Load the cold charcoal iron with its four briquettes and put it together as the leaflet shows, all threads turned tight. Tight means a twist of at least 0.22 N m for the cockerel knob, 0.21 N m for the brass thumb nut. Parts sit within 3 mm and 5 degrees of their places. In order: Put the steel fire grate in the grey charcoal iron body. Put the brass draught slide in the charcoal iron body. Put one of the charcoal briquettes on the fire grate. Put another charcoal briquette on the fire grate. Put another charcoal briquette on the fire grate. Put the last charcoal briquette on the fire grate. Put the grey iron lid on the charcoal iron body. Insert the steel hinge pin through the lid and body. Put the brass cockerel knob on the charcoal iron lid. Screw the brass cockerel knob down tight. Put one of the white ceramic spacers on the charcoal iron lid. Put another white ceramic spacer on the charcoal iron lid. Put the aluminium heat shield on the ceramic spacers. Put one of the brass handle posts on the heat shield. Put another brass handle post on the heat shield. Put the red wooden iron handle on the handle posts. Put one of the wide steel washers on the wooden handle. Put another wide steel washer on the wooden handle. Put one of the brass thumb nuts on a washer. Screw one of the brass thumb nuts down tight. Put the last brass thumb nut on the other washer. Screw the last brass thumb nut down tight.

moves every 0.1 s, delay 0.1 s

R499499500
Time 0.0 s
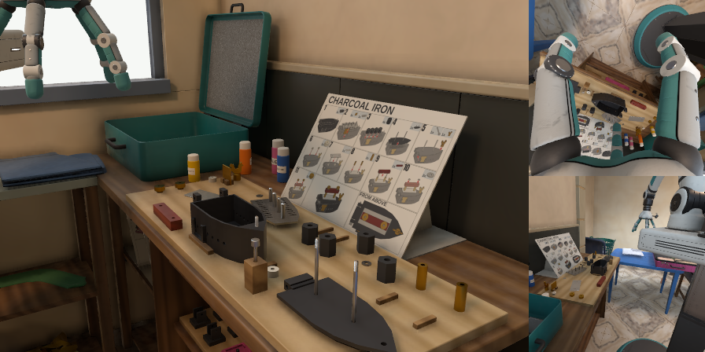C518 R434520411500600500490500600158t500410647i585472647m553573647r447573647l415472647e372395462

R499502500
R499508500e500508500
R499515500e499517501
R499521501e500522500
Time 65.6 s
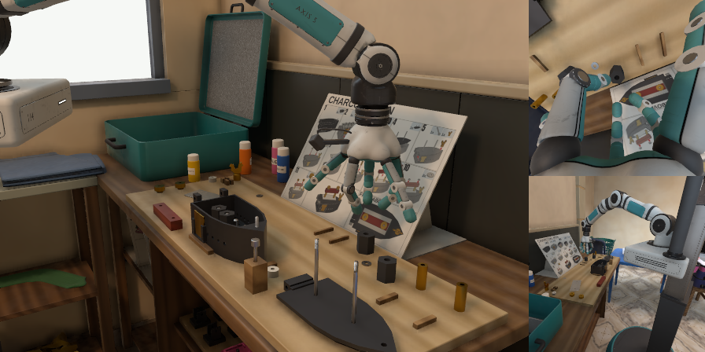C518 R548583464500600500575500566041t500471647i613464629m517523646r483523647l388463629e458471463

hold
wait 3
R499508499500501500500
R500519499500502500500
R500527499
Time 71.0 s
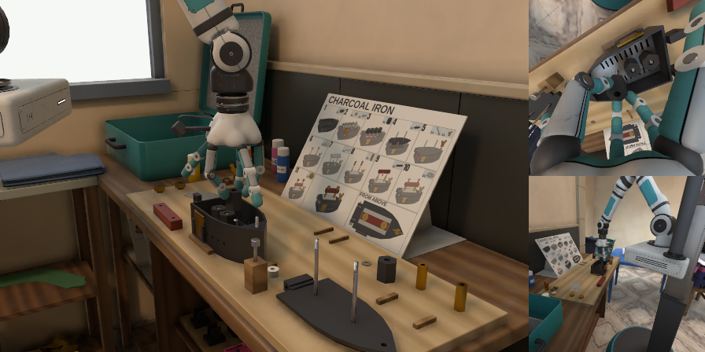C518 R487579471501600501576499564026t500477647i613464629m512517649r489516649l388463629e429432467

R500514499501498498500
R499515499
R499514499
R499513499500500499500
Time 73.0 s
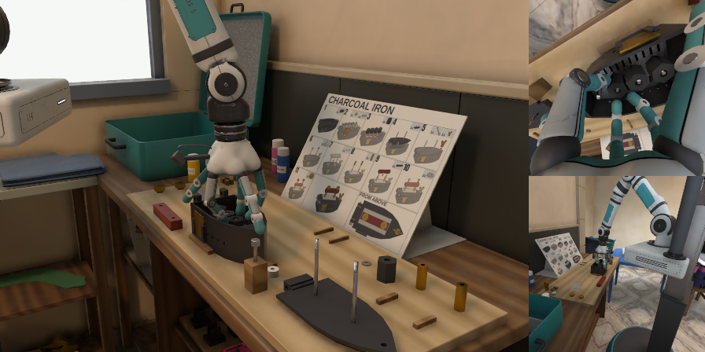C518 R487590471504600501575496566041t500470647i613464629m516523648r484522647l388463629e435438467

Rt500502500m500500499
Rt500503500
Rm500499500
hold
hold
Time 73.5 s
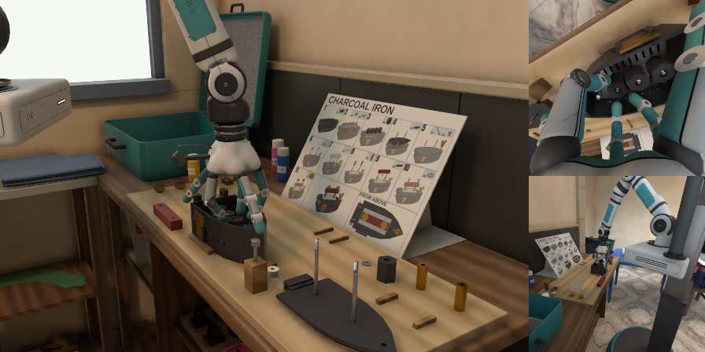C518 R487590471504600501575496566039t500473647i613464629m516522647r484522647l388463629e435438467

hold
R499490499t500499500m501501500
R501479498
R507466495500499500500t500499500
R516460490
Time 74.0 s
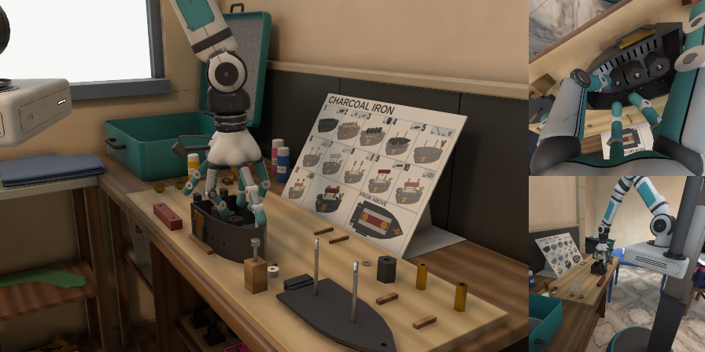C518 R488582470504600501574496567040t500472647i613464629m517523647r484522647l388463629e430433466

R533472481500498501500
R549489473500497501500
R556498469500496501500
R557499469499496501500
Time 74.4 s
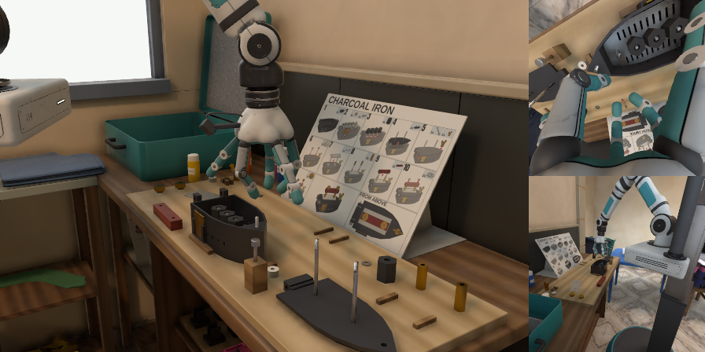C518 R508574460502600502572497570040t500472647i613464629m517523647r484522647l388463629e435438461

R555499469499496501500
R554499469499495500500
R554499470499495500500
R553500471499496500500
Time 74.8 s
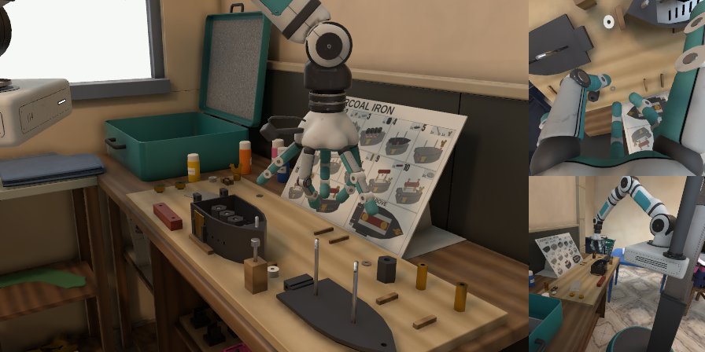C518 R532574446500600501566499575040t500472647i613464629m517523647r484522647l388463629e448454455

R547505474499497499500
R541511478500498499500
R529515485500498499500
R513518492
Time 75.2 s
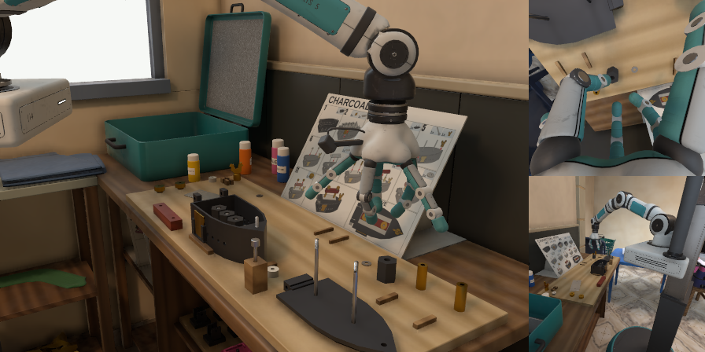C518 R550579437499600501563500577040t500472647i613464629m517523647r484522647l388463629e458475451

R503513498
hold
hold
hold
